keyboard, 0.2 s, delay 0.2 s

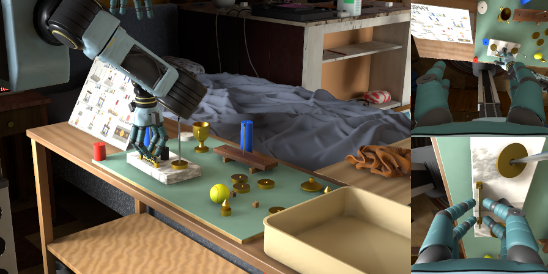R -160 575 1613, 2 100 1, 80 -2 60, 11, tips 19 -13 131, 19 13 131, -19 14 131, -19 -13 131. L -218 211 1795, 0 100 0, 70 0 -72, 112, tips 19 66 131, 19 -66 131, -19 -66 131, -19 66 131. Base. Camera 654, 0 31 95, 100 0 0

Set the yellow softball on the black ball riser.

R> d8 r3 s34 q1
